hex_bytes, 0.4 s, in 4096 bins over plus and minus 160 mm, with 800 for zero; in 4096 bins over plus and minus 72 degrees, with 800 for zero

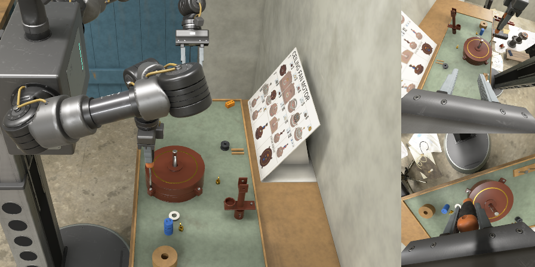R -114 1079 1052, 1 100 0, 3 0 100, 33. L 8 1005 1394, 3 71 -71, -100 0 -5, 46. Base. Camera 1294, 2 69 73, 100 -4 0

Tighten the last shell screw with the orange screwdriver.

8088058548077F69C9FF0800800800800800800945800800800
